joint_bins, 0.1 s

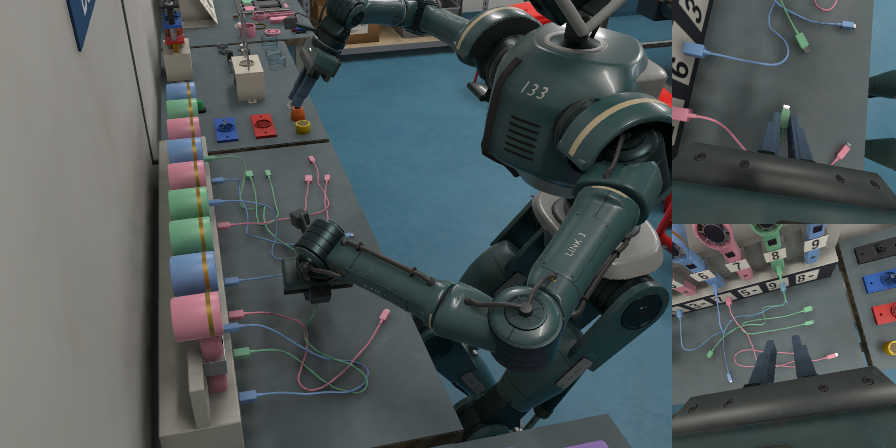R joints 65 83 -49 126 76 -82 42, 436 -349 220, 52 0 -86, 0 -100 0, 23. L joints 65 39 -72 92 93 -70 -47, 484 85 55, -3 -51 -86, -100 6 0, 11. Torso joints 315. Base. Camera 627 926 791, -17 -80 -57, -98 22 -1

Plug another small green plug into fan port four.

128 128 128 128 128 128 128 54 131 131 127 137 118 133 157 0 128 128 128 128
